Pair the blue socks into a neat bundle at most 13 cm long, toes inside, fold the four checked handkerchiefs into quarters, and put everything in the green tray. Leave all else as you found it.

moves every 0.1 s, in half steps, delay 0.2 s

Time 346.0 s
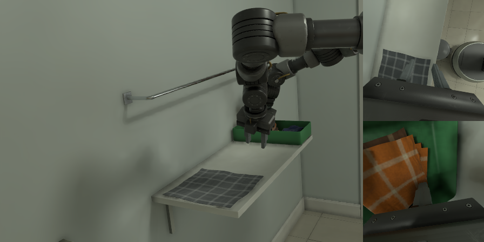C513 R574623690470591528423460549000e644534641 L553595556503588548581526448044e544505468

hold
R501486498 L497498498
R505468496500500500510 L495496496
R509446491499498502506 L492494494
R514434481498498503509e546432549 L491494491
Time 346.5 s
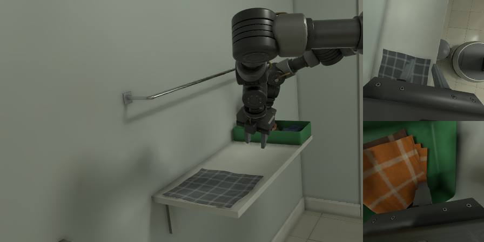C513 R574620689470591528423460549000e646531643 L553595556503588548581526448044e544505468

R524424460495496506500e566422558 L490492490
R532424439495496511500e578428562 L488492489497500500500
R533428428492494511505e578440552 L485492489e501496498
R528440421490494510510e561454535 L485492489496500499500e501488496
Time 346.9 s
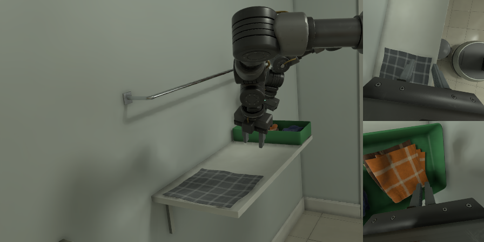C513 R579606682465590525424457549008e658517655 L551594554503588548581525448044e545504466

R518452417486494505500 L479490485494498498500e502484497
R509460410482494501505 L475488480493498500503e502484497
R502464402480494497500 L472488474491498499500e503480492
R495466395478494496506 L467486474491498499500
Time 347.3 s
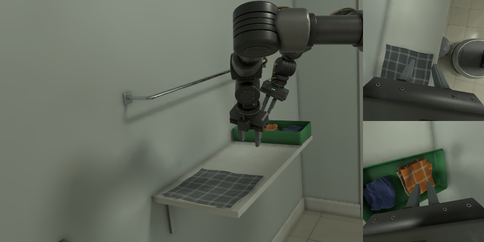C513 R583595665460590516424457549023e668509660 L547592551503590544582523447044e545501465

R487470389478492499500 L464486471491500499500
R481474387478492499505 L462484470493500500500
R474478392478494499500 L462486467491498499500
R467480396477494498504e460492476 L461486469491498499500
